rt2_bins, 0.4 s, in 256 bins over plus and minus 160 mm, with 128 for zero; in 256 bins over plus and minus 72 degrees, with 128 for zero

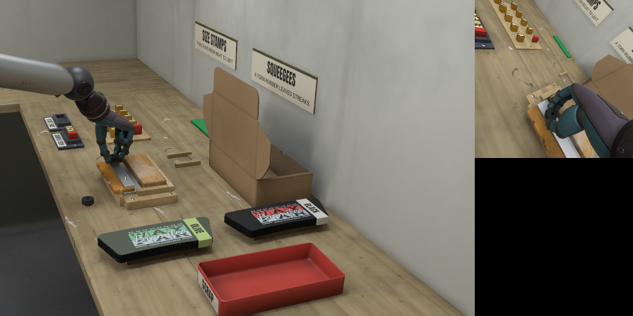R 584 39 65, 0 -2 -100, 69 73 -2, 19, tips 14 30 124, 25 64 125, 6 64 125, -10 42 56, -22 41 51. Base. Camera 684 -1385 631, 14 92 -37, 99 -13 4

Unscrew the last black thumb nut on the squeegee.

0 128 128 128 128 127 210 243 128 127 129 128 129 128 128 129 129 128 128 128 128 128 128 128 128 128
